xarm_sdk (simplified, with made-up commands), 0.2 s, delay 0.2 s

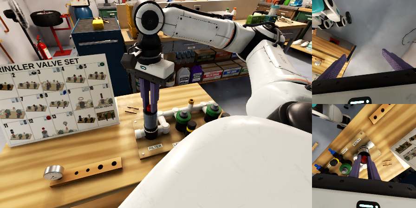R 360 -316 170, 1 0 -100, 100 10 1, 21. L 345 440 338, 0 0 -100, 0 100 0, 128. Base. Head -50 42. Camera 123 -63 490, 48 -57 -67, -77 -64 0
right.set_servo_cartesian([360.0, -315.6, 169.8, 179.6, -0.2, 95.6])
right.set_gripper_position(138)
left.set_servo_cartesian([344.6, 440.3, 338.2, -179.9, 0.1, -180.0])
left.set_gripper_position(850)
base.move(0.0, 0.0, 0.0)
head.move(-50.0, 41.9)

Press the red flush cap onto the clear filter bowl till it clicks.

right.set_servo_cartesian([360.0, -315.6, 173.8, 179.8, -0.4, 95.6])
right.set_gripper_position(1)
left.set_servo_cartesian([345.5, 439.7, 338.9, -180.0, 0.0, -180.0])
base.move(0.0, 0.1, 0.0)
head.move(-49.9, 41.9)
